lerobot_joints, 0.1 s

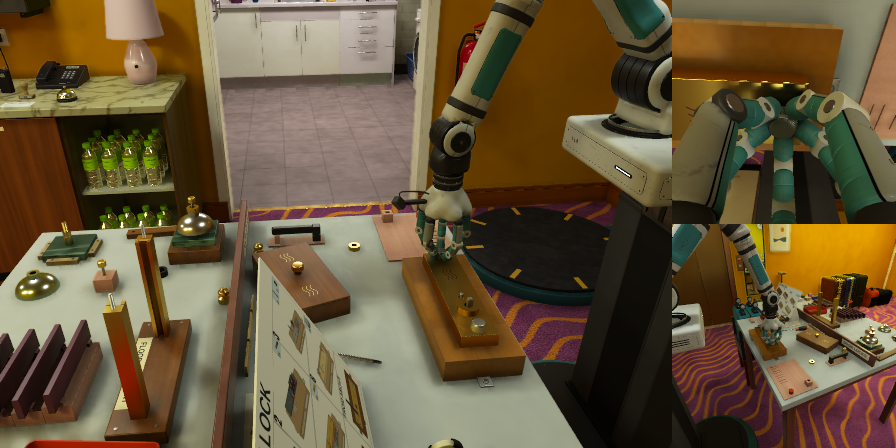R joints -8 34 122 0 23 150, 486 65 81, 0 0 -100, -79 -61 0, 19, tips 0 -18 147, 16 -6 146, 10 13 146, -11 14 146, -17 -6 147. Torso joints 775. Base. Camera 808 1014 662, -9 -88 -47, -99 11 -1
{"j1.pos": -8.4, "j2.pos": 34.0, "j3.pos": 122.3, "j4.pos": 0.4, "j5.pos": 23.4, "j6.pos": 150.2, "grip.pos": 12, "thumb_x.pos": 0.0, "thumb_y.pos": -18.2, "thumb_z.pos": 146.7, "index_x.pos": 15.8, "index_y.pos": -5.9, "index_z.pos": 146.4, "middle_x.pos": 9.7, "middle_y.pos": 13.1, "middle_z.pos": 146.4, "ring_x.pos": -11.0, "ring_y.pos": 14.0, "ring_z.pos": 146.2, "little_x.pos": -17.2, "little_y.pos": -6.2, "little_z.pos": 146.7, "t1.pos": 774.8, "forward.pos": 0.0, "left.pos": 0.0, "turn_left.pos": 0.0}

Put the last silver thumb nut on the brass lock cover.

{"j1.pos": -8.4, "j2.pos": 34.0, "j3.pos": 122.3, "j4.pos": 0.1, "j5.pos": 23.4, "j6.pos": 166.9, "grip.pos": 13, "thumb_x.pos": 0.0, "thumb_y.pos": -18.2, "thumb_z.pos": 145.9, "index_x.pos": 16.1, "index_y.pos": -5.5, "index_z.pos": 146.6, "middle_x.pos": 10.5, "middle_y.pos": 12.8, "middle_z.pos": 146.0, "ring_x.pos": -10.3, "ring_y.pos": 14.2, "ring_z.pos": 146.0, "little_x.pos": -16.7, "little_y.pos": -5.5, "little_z.pos": 145.7, "t1.pos": 774.7, "forward.pos": -0.1, "left.pos": -0.2, "turn_left.pos": 0.0}
